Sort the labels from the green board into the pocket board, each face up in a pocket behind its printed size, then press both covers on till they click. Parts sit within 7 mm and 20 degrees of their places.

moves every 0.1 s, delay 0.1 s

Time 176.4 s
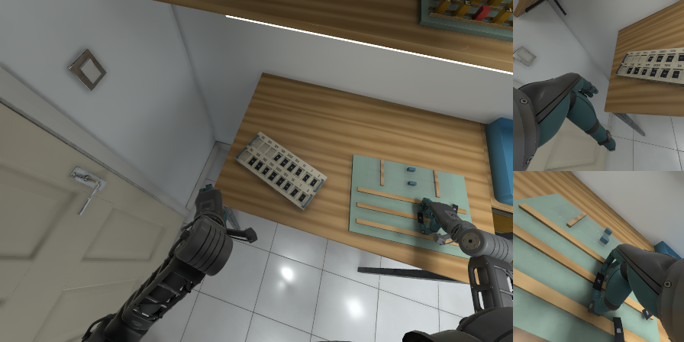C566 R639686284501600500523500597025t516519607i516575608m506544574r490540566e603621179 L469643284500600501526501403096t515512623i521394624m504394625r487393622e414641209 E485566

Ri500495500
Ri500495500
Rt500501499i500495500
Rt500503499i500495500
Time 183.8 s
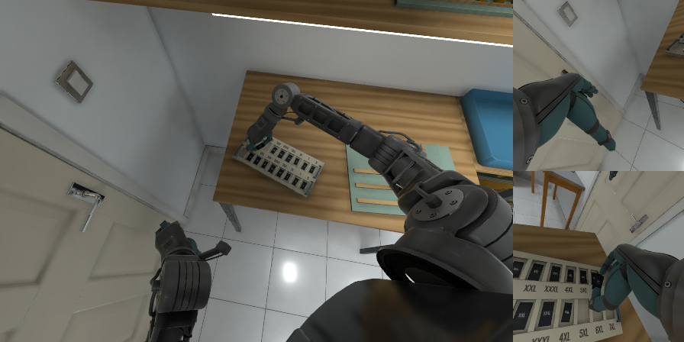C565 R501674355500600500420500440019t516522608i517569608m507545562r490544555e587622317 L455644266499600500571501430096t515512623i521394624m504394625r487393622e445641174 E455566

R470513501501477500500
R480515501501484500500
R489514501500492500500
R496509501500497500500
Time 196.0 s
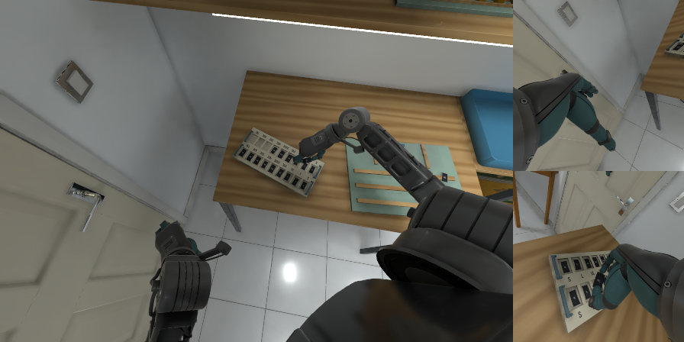C565 R545673341501600500404501473018t517525606i517572607m507545562r490543556e621625275 L455644266499600500571501430096t515512623i521394624m504394625r487393622e445641174 E455566

R458499526500473501500e472483570
R462501524500475501500e469481561
R464505525500476500500e457491548
R463507524500476500500
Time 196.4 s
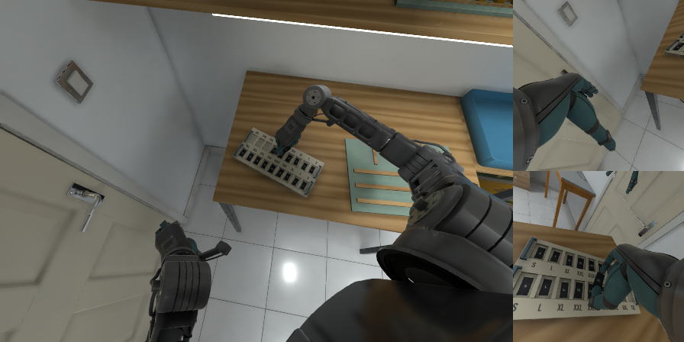C565 R527673353500600500422500437018t517525606i517572607m507545562r490543556e608619306 L455644266499600500571501430096t515512623i521394624m504394625r487393622e445641174 E455566

R465511521500478500500
R470514519501481500500
R479515514501487500500
R489514507501493500500
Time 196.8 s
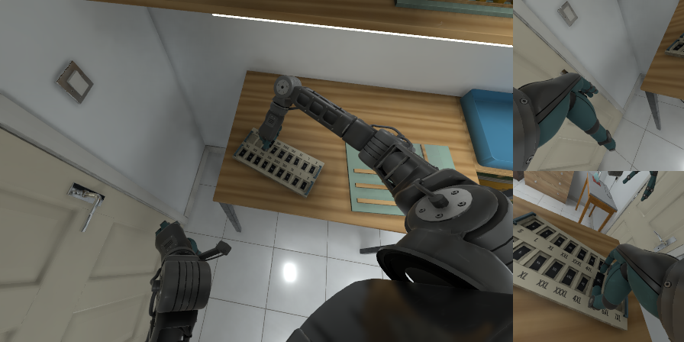C565 R513678362500600500445500416018t517525606i517572607m507545562r490543556e584620319 L455644266499600500571501430096t515512623i521394624m504394625r487393622e445641174 E455566

R497510502
hold
hold
hold
R500501500
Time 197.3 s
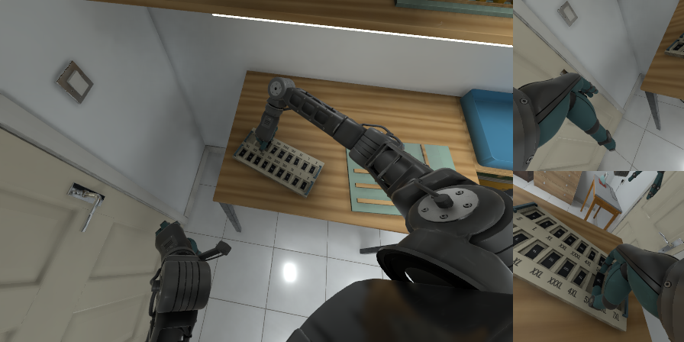C565 R512682363500600500448500414018t517525606i517572607m507545562r490543556e578620321 L455644266499600500571501430096t515512623i521394624m504394625r487393622e445641174 E455566

R500505501
R500509501499499500500
R500510501
R499507501500500500500
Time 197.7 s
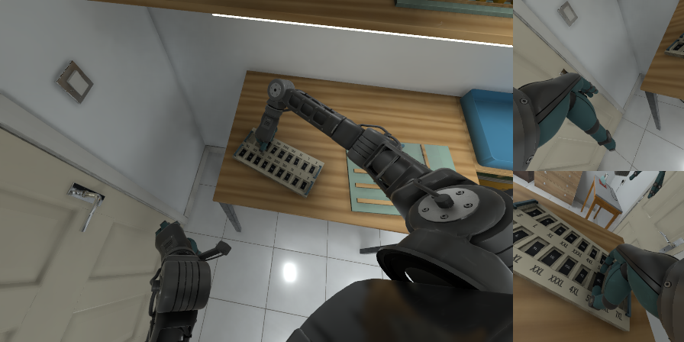C565 R512684363500600499449500414018t517525606i517572607m507545562r490543556e577621321 L455644266499600500571501430096t515512623i521394624m504394625r487393622e445641174 E455566

R500503501
R500501500
hold
hold
Rt500502499i500498499
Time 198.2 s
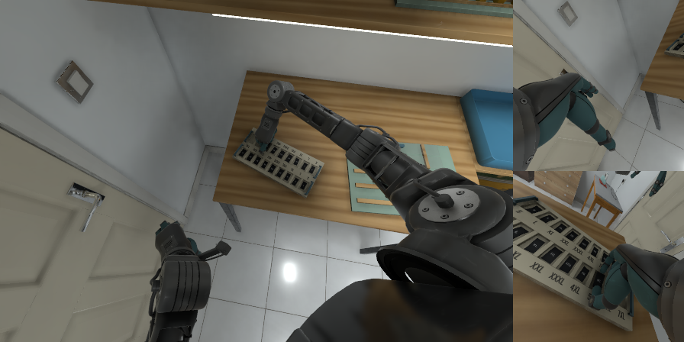C565 R511686363500600500449500414018t517525606i517572607m507545562r490543556e576621320 L455644266499600500571501430096t515512623i521394624m504394625r487393622e445641174 E455566

R500499500t500499500i500499500
R500498500t500498500i500502500
R500496501t500495501i500505500
R500493500t499493500m500499503r500499502
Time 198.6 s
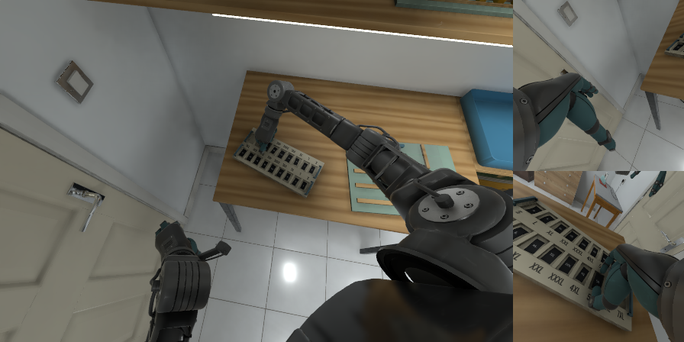C565 R511685363500600500449500414019t517524606i517573607m507545562r490543556e576621320 L455644266499600500571501430096t515512623i521394624m504394625r487393622e445641174 E455566

R501489500500501500500i499503500m500499507r500499505
R507484497500507500500m500498507r500499505
R514479494500514500500m500500506r500499506
R522481490500522501500m500500505r500499505
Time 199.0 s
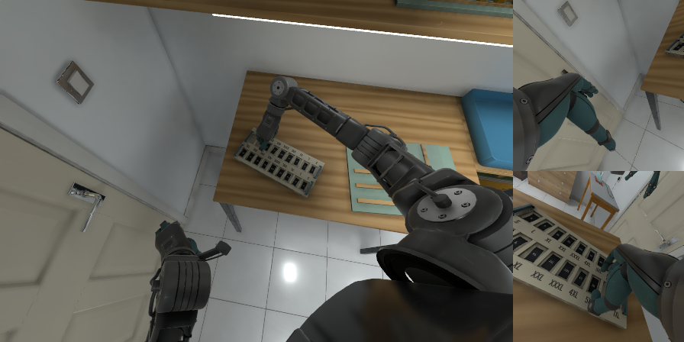C565 R513679362500600500443500418027t516518606i516577607m507543569r490541561e580621320 L455644266499600500571501430096t515512623i521394624m504394625r487393622e445642174 E455566

R528485488500530501500t500499500
R532489485499534500500m500500503
R533492484499535500500e550504458
R534496485499536501500e542510448
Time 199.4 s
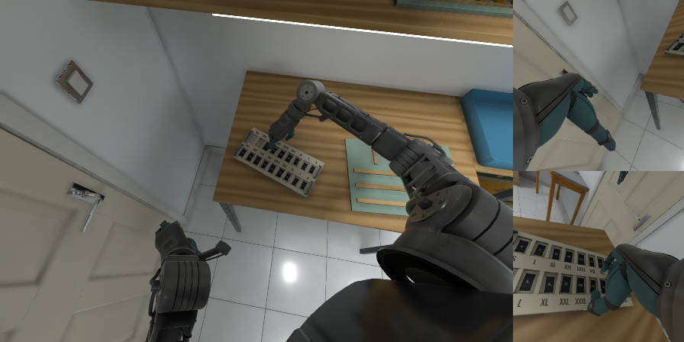C565 R525673357501600500413501451028t516517606i516577607m507543574r490540566e603619311 L455644266500600500571501430096t515512623i521394624m504394625r487393622e445641174 E455566

R536500483499537501500e538508443
R538501484500537500500e533503440
R539501484500537500500e526503436
R540501483500537500500e518503433
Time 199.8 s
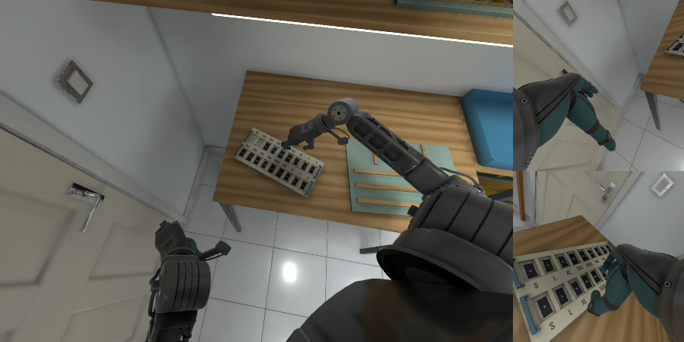C565 R541672351500600500400500504028t516517607i516577607m507543574r490540566e619622287 L455644266500600500571501430096t515512623i521394624m504394625r487393622e445641174 E455566

R541501482499537500500e511503431
R544500481499537500500e503501429
R546500480500537500500e495500428
R550500478500537500500
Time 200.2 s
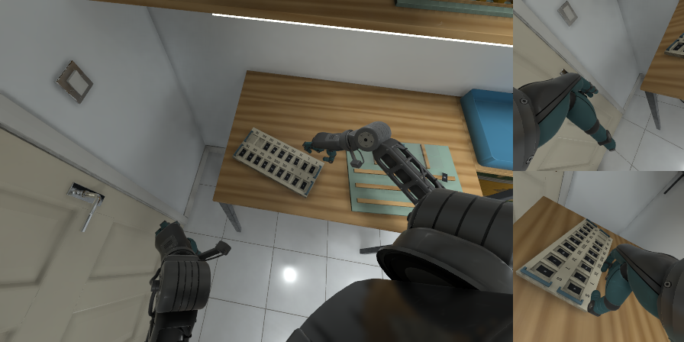C565 R560672343500600500417500556028t516517607i516577607m507543574r490540566e625623257 L455644266500600500571501430096t515512623i521394624m504394625r487393622e445641174 E455566

R554501477500536500500e486490432
R557501476500534500500e483485438
R560501475499531500500
R561501474499527499500e490475454
